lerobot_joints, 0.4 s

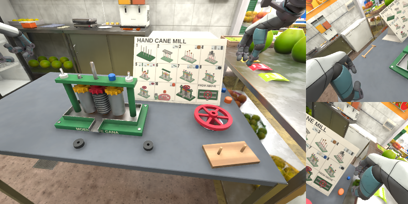R joints 140 54 -82 94 76 -77 39, 864 -291 219, 0 2 -100, 100 4 0, 37, tips 21 29 153, 34 87 154, 9 87 154. L joints -9 101 63 86 102 -69 -9, 742 615 215, 0 0 -100, -97 26 0, 17, tips 25 -32 134, 25 -84 136, 9 -54 93. Torso joints 235. Base. Head 7 36. Camera 278 11 396, 80 11 -59, 13 -99 0
{"right_j1.pos": 140.1, "right_j2.pos": 53.8, "right_j3.pos": -82.2, "right_j4.pos": 94.2, "right_j5.pos": 75.8, "right_j6.pos": -77.3, "right_j7.pos": 39.3, "right_grip.pos": 31, "right_thumb_x.pos": 21.3, "right_thumb_y.pos": 29.3, "right_thumb_z.pos": 152.5, "right_index_x.pos": 33.8, "right_index_y.pos": 87.1, "right_index_z.pos": 154.4, "right_middle_x.pos": 9.1, "right_middle_y.pos": 87.1, "right_middle_z.pos": 154.0, "left_j1.pos": -8.6, "left_j2.pos": 100.9, "left_j3.pos": 62.8, "left_j4.pos": 86.2, "left_j5.pos": 102.2, "left_j6.pos": -69.0, "left_j7.pos": -9.2, "left_grip.pos": 14, "left_thumb_x.pos": 24.5, "left_thumb_y.pos": -32.0, "left_thumb_z.pos": 133.7, "left_index_x.pos": 25.5, "left_index_y.pos": -84.1, "left_index_z.pos": 135.6, "left_middle_x.pos": 8.8, "left_middle_y.pos": -54.2, "left_middle_z.pos": 92.6, "t1.pos": 235.1, "forward.pos": 0.0, "left.pos": 0.0, "turn_left.pos": 0.0, "pan.pos": 7.5, "tilt.pos": 36.0}

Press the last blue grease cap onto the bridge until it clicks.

{"right_j1.pos": 133.2, "right_j2.pos": 50.8, "right_j3.pos": -84.2, "right_j4.pos": 88.3, "right_j5.pos": 71.3, "right_j6.pos": -69.4, "right_j7.pos": 37.9, "right_grip.pos": 31, "right_thumb_x.pos": 21.4, "right_thumb_y.pos": 29.1, "right_thumb_z.pos": 152.5, "right_index_x.pos": 33.8, "right_index_y.pos": 86.9, "right_index_z.pos": 154.4, "right_middle_x.pos": 9.0, "right_middle_y.pos": 87.2, "right_middle_z.pos": 154.0, "left_j1.pos": -8.9, "left_j2.pos": 101.0, "left_j3.pos": 62.6, "left_j4.pos": 86.1, "left_j5.pos": 102.2, "left_j6.pos": -68.6, "left_j7.pos": -9.3, "left_grip.pos": 14, "left_thumb_x.pos": 24.6, "left_thumb_y.pos": -32.1, "left_thumb_z.pos": 133.7, "left_index_x.pos": 25.6, "left_index_y.pos": -85.0, "left_index_z.pos": 135.7, "left_middle_x.pos": 8.8, "left_middle_y.pos": -54.4, "left_middle_z.pos": 91.9, "t1.pos": 237.9, "forward.pos": 0.0, "left.pos": 0.1, "turn_left.pos": 0.0, "pan.pos": 7.7, "tilt.pos": 36.0}
